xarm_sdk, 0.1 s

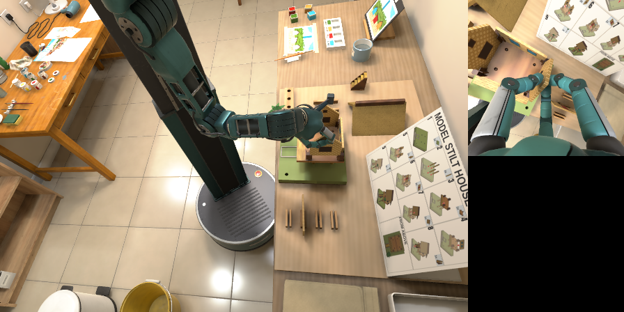R 343 309 234, 25 46 -85, 83 -55 -5, 3, tips 0 -13 153, 7 4 150, -7 4 150. Base. Camera 715 -32 975, -55 8 -83, 45 87 -20
arm.set_servo_cartesian([342.6, 309.3, 234.4, -176.7, -31.3, 54.6])
arm.set_gripper_position(15)
arm.move_thumb(0.0, -13.4, 152.8)
arm.move_index(6.5, 3.8, 150.4)
arm.move_middle(-6.8, 3.9, 149.7)
base.move(0.0, 0.0, 0.0)

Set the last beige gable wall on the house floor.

arm.set_servo_cartesian([343.2, 311.4, 224.2, -176.7, -30.6, 54.6])
arm.set_gripper_position(0)
arm.move_thumb(0.0, 0.8, 145.5)
arm.move_index(-5.2, -3.1, 142.5)
arm.move_middle(4.0, -1.9, 142.7)
